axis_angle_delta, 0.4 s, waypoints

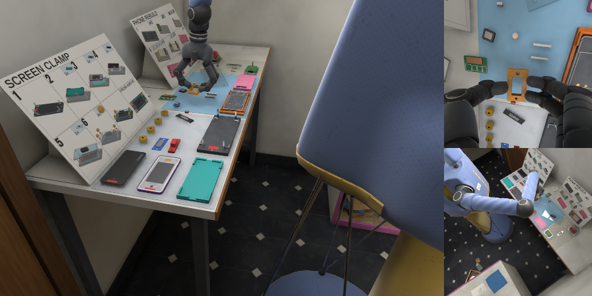R 706 -38 921, 10 3 -99, -83 -56 -10, 30, tips 0 -29 159, 15 24 160, -15 24 160. Base. Camera -85 649 1366, 57 -60 -56, -72 -69 0

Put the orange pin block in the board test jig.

position: 1.0 -8.1 3.9; rotation: 0.13 -0.99 -0.05 16.5; gripper: 1.5; thumb: 0.0 0.9 -0.4; index: 0.0 -0.6 -0.2; middle: 0.0 -0.6 -0.2
base: 0.0 0.0 0.0
